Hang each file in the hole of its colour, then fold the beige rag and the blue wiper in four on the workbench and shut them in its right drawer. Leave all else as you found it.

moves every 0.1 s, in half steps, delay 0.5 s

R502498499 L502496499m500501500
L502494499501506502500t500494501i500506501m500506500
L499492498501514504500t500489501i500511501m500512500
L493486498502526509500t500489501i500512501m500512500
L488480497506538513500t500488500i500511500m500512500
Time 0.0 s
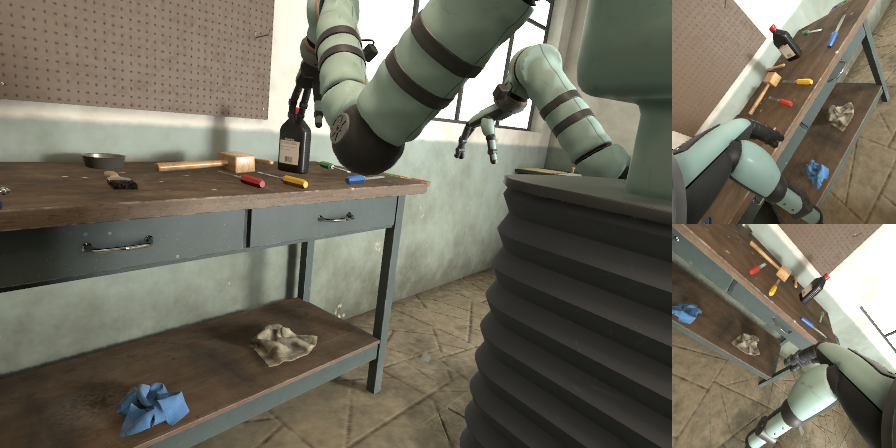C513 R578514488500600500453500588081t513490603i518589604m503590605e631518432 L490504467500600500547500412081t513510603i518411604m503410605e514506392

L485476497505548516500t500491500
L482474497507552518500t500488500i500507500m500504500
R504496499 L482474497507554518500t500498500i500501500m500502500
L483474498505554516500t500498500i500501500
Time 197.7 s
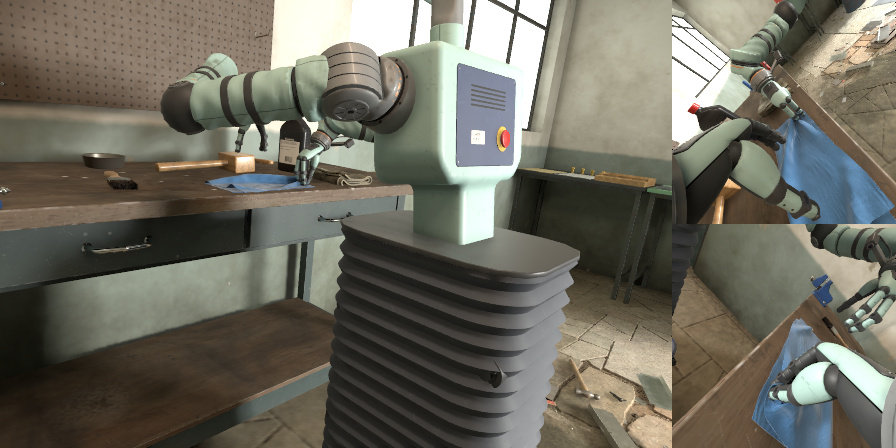C513 R486548575496600497430495429000t513534605i518547606m503545605e575510596 L450525548503600503439504421076t513505604i518417605m503416605e436502460

R508498504t500496500i500504500m500504500
R508498504t500492500i500508500m500508500
R507496505t500497500i500503500m500502500
R507496505t500492500i500507500m500507500
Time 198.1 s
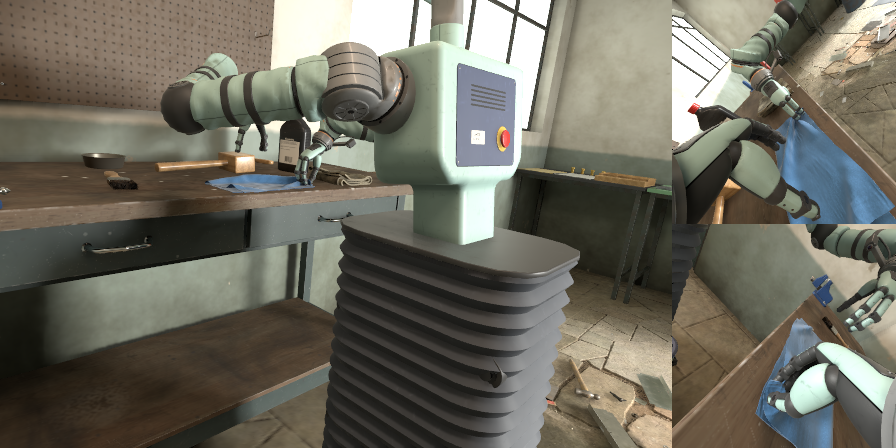C513 R487548576496600497430495429011t513528604i518551605m503552605e576510596 L450525548503600503439504421076t513505604i518417605m503416605e436502460

R508496504t500492500i500507500m500507500
R506498501
hold
hold
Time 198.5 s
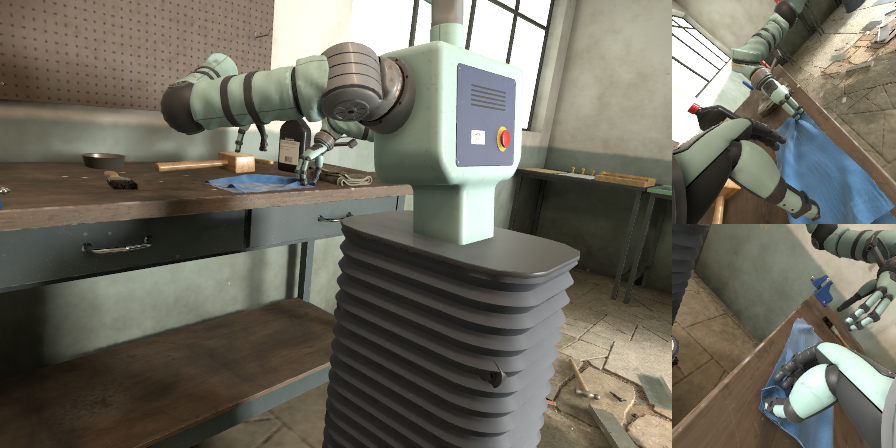C513 R488548577496600497430495429026t512521604i518559605m504559605e577510596 L450525548503600503439504421076t513505604i518417605m503416605e436502460

hold
hold
R503486500
R504474502
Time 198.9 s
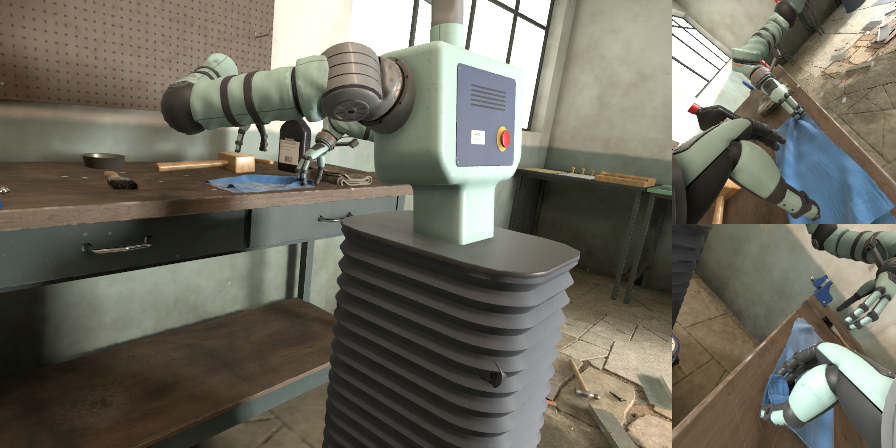C513 R489548578496600497430495429041t512513604i518566605m503566605e578510596 L450525548503600503439504421076t513505604i518417605m503416605e436502460

R504458502
R502446503t500498500i500502500m500502500
R490444503t500492500i500508500m500508500
R470450501t500487500i500513500m500513500
R439458500t500485500i500515500m500515500
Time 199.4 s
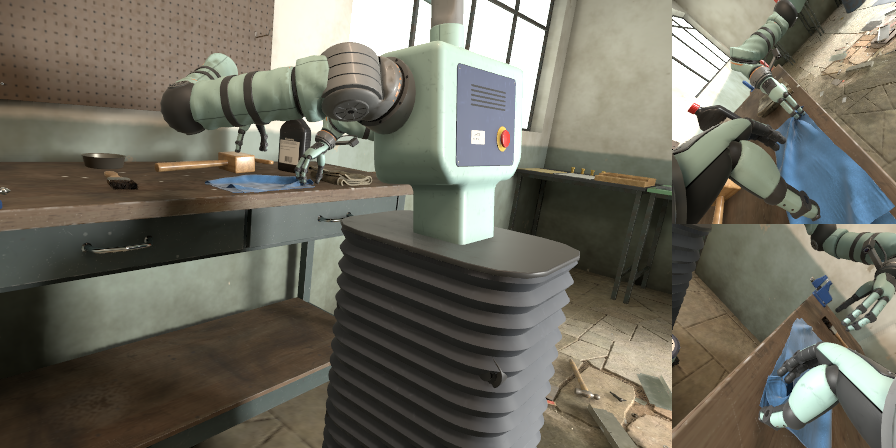C513 R489545578496600497430495429042t512512604i518566605m503567605e578508597 L450525548503600503439504421076t513505604i518417605m503416605e436502460

R414464502m500510500 L504498502
R402468499 L513498510
R397472495500502500500 L528496519500502500500
R400476487501508502500 L545494531501504502500
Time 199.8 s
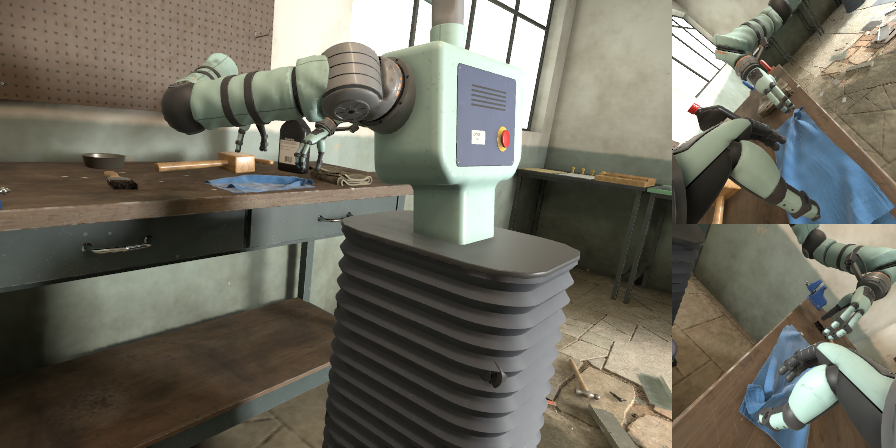C513 R486534578496600497430495429055t512506605i518573606m503574605e574502597 L450525548503600503439504421076t513505604i518417605m503416605e436502460

R407480477501512502500 L555496540501506502500
R429486478503510500500 L549496535
R452492482503508500500 L534496524500502500500
R477494490502506503500 L519496511
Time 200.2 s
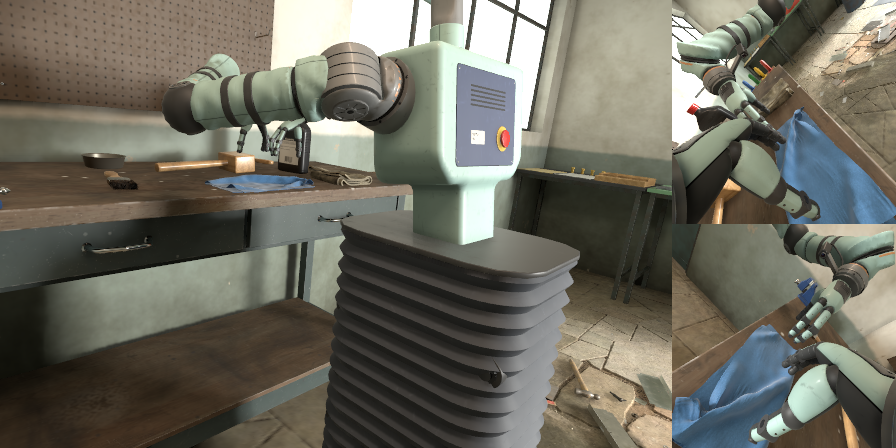C513 R464528578497600496429495429076t512495604i518584605m503583605e552496589 L453525550503600503439504421076t513505604i518417605m503416605e437502463

R495496497
hold
hold
R504516499 L503516498
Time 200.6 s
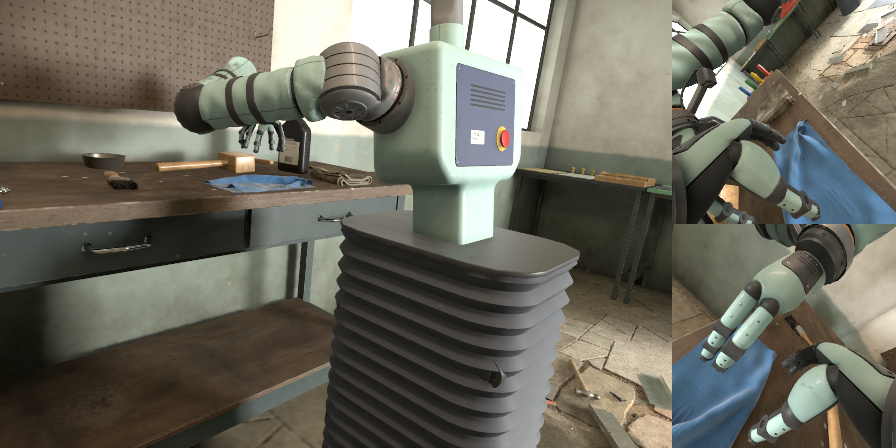C513 R448525574498600496425496434076t512495604i518584605m503583605e535491577 L462525557502600503437504423076t513505604i518417605m503416605e440502471

R503538498 L505538496e507536492
R502560496 L505560493500502500500
R502572496 L504572492
R503568498 L503566495
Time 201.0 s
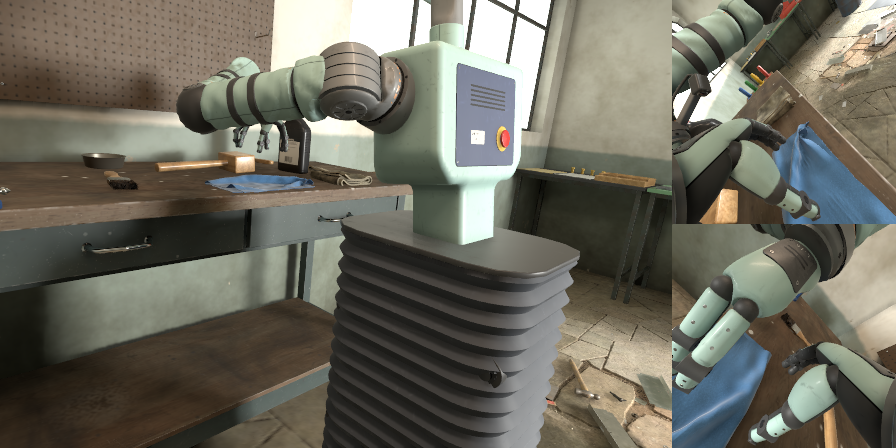C513 R447525573497600497424496435076t512495604i518584605m503583605e535491577 L463525558503600503437504423076t513505604i518417605m503416605e440502471

R504554499 L504554499
R504536499 L504538499
R504522499 L503520498
R504508499 L503508500
